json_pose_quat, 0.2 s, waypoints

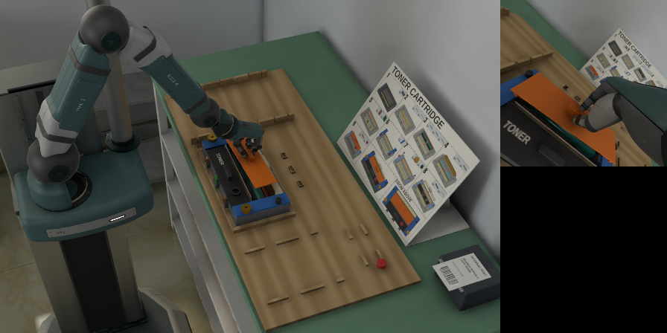R 3 492 120, -3 5 -100, -4 100 5, 0, tips 15 36 124, 16 57 126, 6 45 62. Base. Camera 1243 47 1386, -66 24 -71, 34 94 0
{"arm": {"position": [0.003, 0.492, 0.120], "rotation": [0.017, 0.020, -0.999, -0.025], "gripper": 0.000, "thumb": [0.015, 0.036, 0.124], "index": [0.016, 0.057, 0.126], "middle": [0.006, 0.045, 0.062]}, "base": [0.000, 0.000, 0.000]}

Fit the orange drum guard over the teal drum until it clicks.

{"arm": {"position": [0.008, 0.491, 0.100], "rotation": [0.029, -0.001, -0.999, -0.024], "thumb": [0.017, 0.055, 0.117], "index": [0.019, 0.038, 0.117]}}
